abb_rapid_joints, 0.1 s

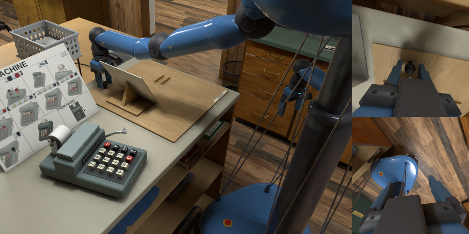R joints 0 -37 131 0 -94 0, 210 -215 771, 0 0 -100, 0 -100 0, 94. L joints 29 55 33 0 -89 -2, 636 526 876, 0 0 -100, 46 -89 0, 44. Torso joints 656. Base. Camera -570 818 1636, 69 -38 -62, -46 -89 3
T_ROB_R: MoveAbsJ [-0.3,-37.2,131.3,-0.1,-94.1,0.3], vmax, fine, tool0;
T_ROB_R: g_MoveTo 94.0;
T_ROB_L: MoveAbsJ [29.2,55.3,33.4,-0.1,-88.7,-1.5], vmax, fine, tool0;
T_ROB_L: g_MoveTo 44.4;
Set_torso [655.7];
Set_base [0.0,0.0,0.0];

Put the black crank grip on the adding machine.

T_ROB_L: MoveAbsJ [29.2,55.5,32.8,-0.1,-88.1,-1.5], vmax, fine, tool0;
Set_base [0.0,-0.1,0.0];
